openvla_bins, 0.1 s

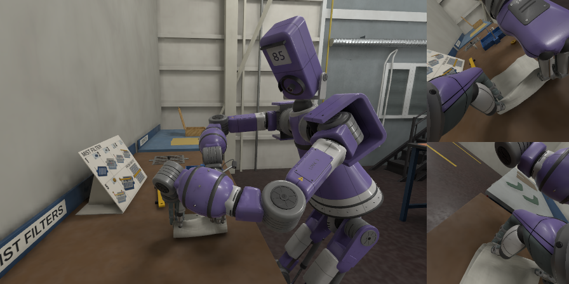R 26 262 728, 1 98 20, 10 20 -97, 1, tips 14 33 124, 20 50 125, 4 50 125, -13 47 122. L -111 265 715, 1 98 20, 10 20 -98, 1, tips 16 -36 125, 21 -52 126, 4 -51 125, -12 -47 122. Base. Camera 465, 0 -98 -19

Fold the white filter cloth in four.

129 136 119 128 128 128 1 128 128 128 128 128 128 128 128 128 128 128 128 129 136 119 128 128 128 0 128 128 128 128 128 128 128 128 128 128 128 128 128 128 128
